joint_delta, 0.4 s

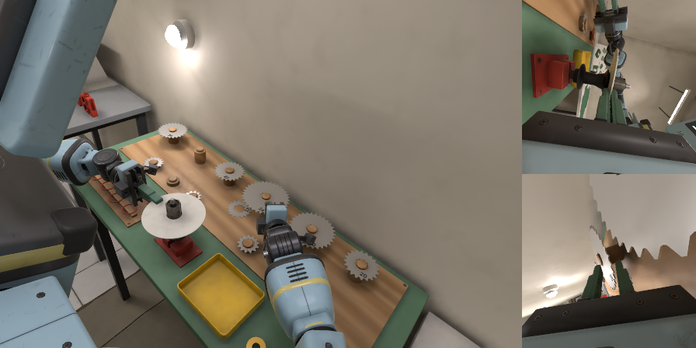R joints 95 47 -88 98 -120 11 -76, 622 -107 54, 60 71 -38, -24 -29 -93, 24. L joints 50 54 -47 125 136 -30 9, 385 63 116, 10 -100 1, -1 1 100, 1. Torso joints 414. Base. Camera 139 -455 652, 61 49 -62, 69 -72 10

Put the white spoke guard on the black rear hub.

R500500500500500500500476 L500500500500500500500511
